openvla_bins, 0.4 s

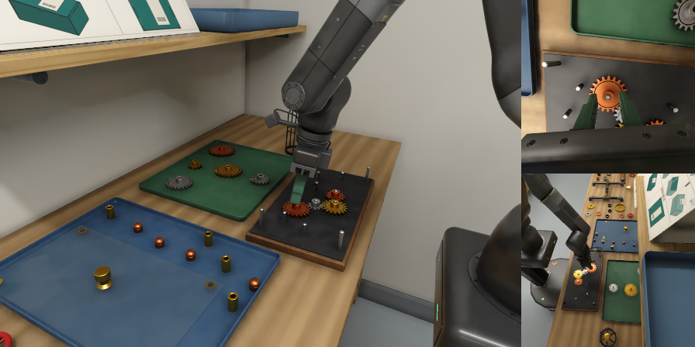R 79 43 721, -17 86 47, 26 -42 87, 30. Camera 428, 4 -89 -45

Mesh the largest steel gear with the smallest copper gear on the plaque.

89 104 135 130 140 143 71
